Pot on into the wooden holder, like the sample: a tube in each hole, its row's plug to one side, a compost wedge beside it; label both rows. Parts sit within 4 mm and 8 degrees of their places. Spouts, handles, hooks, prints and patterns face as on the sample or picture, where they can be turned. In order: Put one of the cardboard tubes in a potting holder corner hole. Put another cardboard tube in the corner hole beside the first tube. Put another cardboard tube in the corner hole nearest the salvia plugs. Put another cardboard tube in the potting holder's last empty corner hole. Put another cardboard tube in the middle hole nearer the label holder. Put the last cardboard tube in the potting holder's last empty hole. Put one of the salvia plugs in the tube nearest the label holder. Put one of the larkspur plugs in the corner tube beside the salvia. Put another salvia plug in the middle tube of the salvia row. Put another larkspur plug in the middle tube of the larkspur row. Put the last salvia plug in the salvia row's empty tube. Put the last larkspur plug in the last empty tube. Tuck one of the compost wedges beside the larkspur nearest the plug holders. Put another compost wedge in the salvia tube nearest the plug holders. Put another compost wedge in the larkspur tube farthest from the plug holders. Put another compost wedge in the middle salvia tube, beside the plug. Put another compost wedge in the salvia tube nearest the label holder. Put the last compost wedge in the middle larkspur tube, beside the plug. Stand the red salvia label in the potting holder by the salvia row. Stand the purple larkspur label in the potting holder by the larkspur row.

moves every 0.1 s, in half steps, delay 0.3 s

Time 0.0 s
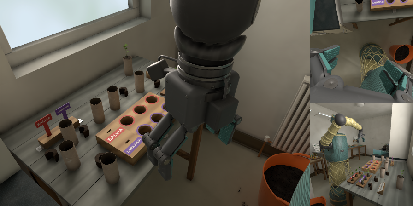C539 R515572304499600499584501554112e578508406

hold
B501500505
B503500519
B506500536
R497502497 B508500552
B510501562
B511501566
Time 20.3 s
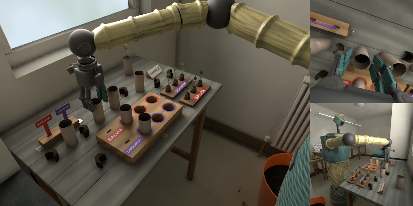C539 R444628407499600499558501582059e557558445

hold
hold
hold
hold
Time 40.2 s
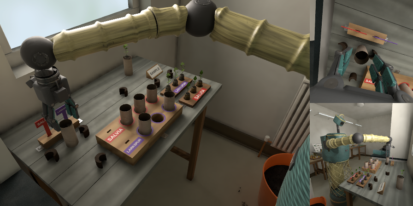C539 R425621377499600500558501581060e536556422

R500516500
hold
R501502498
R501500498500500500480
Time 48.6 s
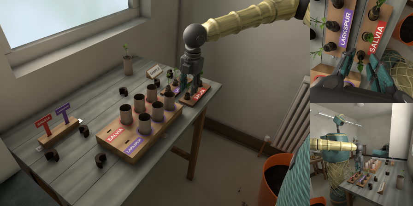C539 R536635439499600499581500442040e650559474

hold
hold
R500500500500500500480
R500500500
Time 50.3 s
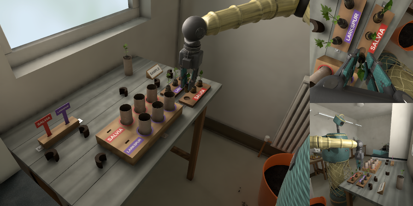C539 R535628438499600500588501452021e648556474

R441468459500462500500
R437478458500462500500
R437484456500462500500e422492491
R435490456500462500500e420496489
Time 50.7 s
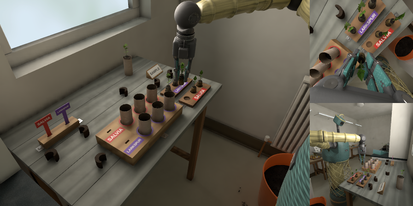C539 R525614431499600500599501483021e638549473

R435494456500460500500e421496487
R435496456500460500500e423496486
R435496456500462500500e426498484
R435496456499462502500
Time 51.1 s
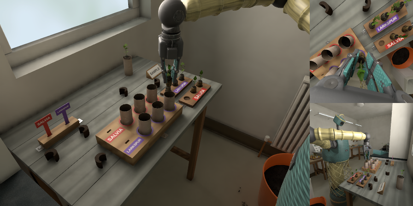C539 R514610423499600500600501508021e621547471

R435496456499462502500
R435496456500462500500
R435496456502460501500
R435498456501460502500
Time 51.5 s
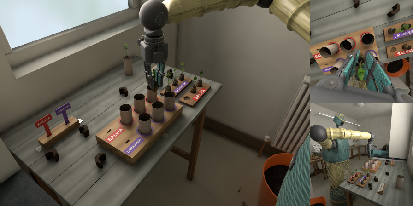C539 R498609413500600500592500540021e604546468

R435502456499462502500
R439506457500464500500
R444512462500466500500e441516474
R464516474499478502500
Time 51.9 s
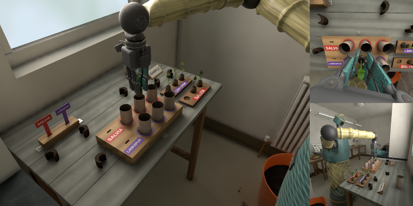C539 R484608404500600500576500565021e589545462

R482520489499490502500
R497512497
hold
hold
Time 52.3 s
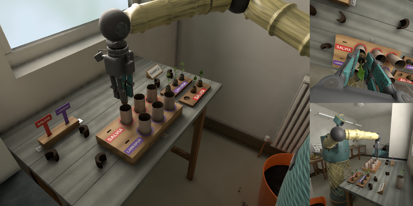C539 R472611396500600500559500581021e576548456

hold
R500500500
hold
R500502500
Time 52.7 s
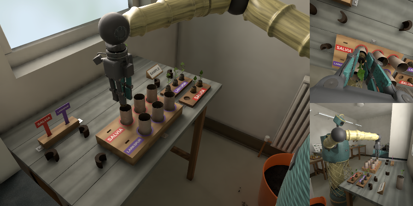C539 R472612396499600500558501581021e575549456

R500508500
R500516500
R500520500
R501522498
R501522498
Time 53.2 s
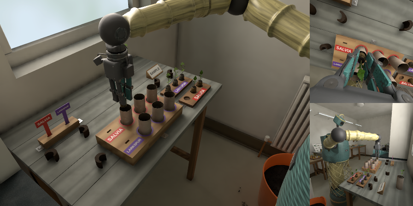C539 R472614396499600500558501581021e575549456

R500522500
R500518500
R500512500500500500518
hold
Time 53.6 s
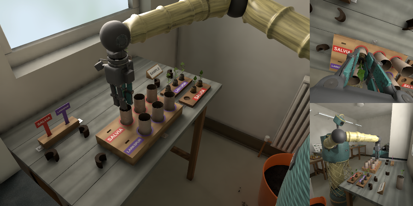C539 R472619396499600500558501581021e575551456

hold
hold
hold
hold
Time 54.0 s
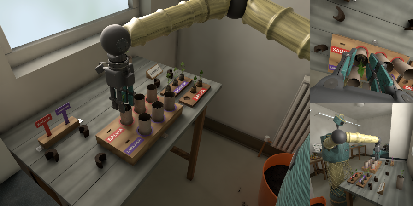C539 R472621396499600500558501581040e575552456

R500488500
R500470500
R501446498
R501426498500502500500
R505422505500514500500e515468500
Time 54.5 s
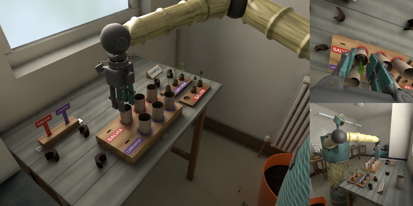C539 R472619396499600499558501581040e575552456

R514432518500528500500
R526456534500536500500
R536474549500538500500
R543490557500538500500
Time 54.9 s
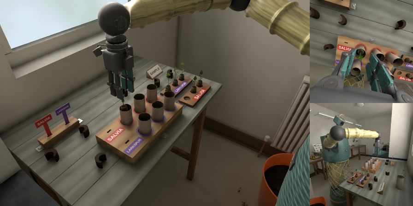C539 R472606396499600500561501579039e577545456

R544500559501538498500
R545508558501538498500
R543512555500538500500
R543512557500538500500
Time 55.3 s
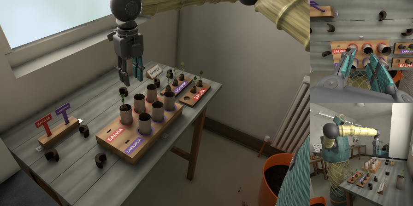C539 R481600407499600500583501556039e587542460

R545514558500538500500e554512521
R543516557500538500500e556516521
R543516557500538500500
R543516557501538498500
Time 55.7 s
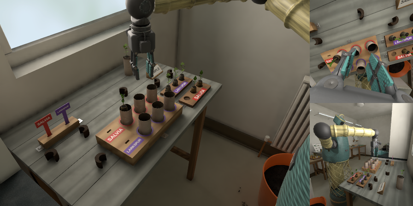C539 R490602420499600500595501531039e600542465

R543516555501538498500
R541518555500538500500
R541520555500538500500
R541524555500538500500
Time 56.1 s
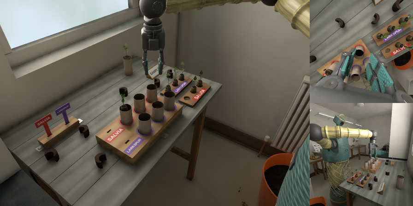C539 R499606432499600500600501502039e612544469

R540528552500538500500e549518509
R537534547500538500500e543526509
R534544544501538498500
R526554534501538498500
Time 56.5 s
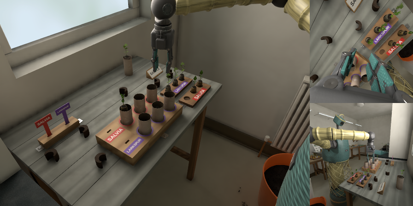C539 R508611444499600500597501474039e624546472

R515564521500536500500
R506568508500522500500
R502568501500508500500
R501550498
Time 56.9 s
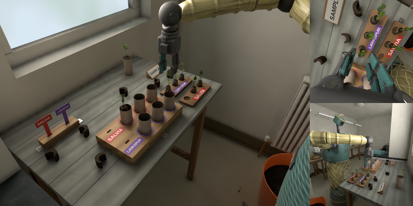C539 R515621453500600499585500448039e632552473

R501532498
R501512498
hold
hold
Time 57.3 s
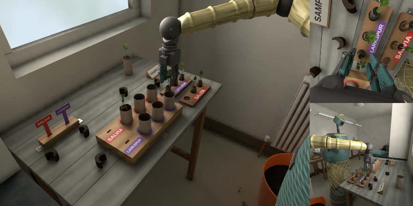C539 R515634453500600499581500442039e632556474

hold
R499514498
R499526498
R498526499
R498516499
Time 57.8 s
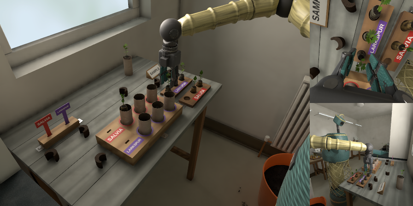C539 R515635453500600499582500442039e632557474

R499508498
hold
R501500498
R501500498502500501480
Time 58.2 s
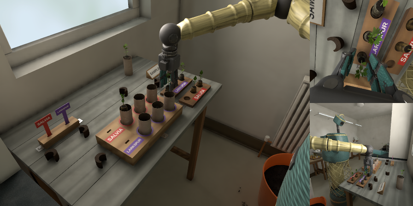C539 R515639453500600499582500442039e631558474

hold
R500498500500500500500
hold
R500500500
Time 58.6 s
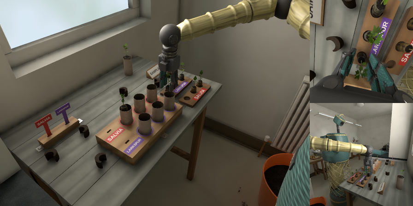C539 R515640453499600500582500442036e631558474

hold
hold
hold
R501486498e500504500
